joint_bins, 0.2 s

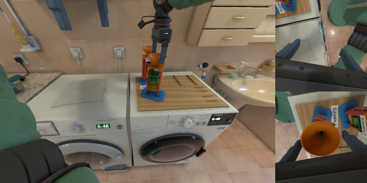R joints 133 18 -106 104 -51 80 -43, 611 109 1097, 0 0 -100, 86 50 0, 110. L joints 139 59 -80 130 -34 109 -5, 346 233 1240, 0 0 -100, -100 -1 0, 110. Torso joints 471. Head 21 37. Camera 140 34 1243, 74 28 -61, 36 -93 0

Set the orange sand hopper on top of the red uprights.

132 128 129 125 132 132 126 255 128 128 128 128 128 128 128 255 127 128 128
